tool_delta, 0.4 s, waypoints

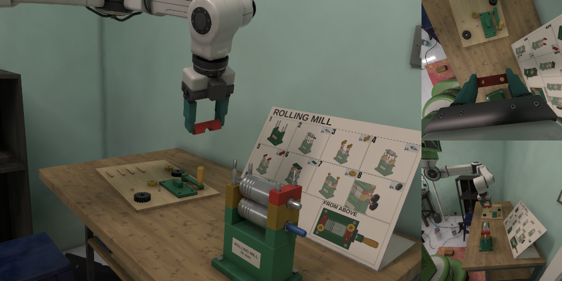R -7 132 745, -4 92 39, 88 -15 45, 61. Base. Camera 393, 1 23 97, 100 -4 0

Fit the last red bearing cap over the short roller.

R341520448527528485490 B500500500
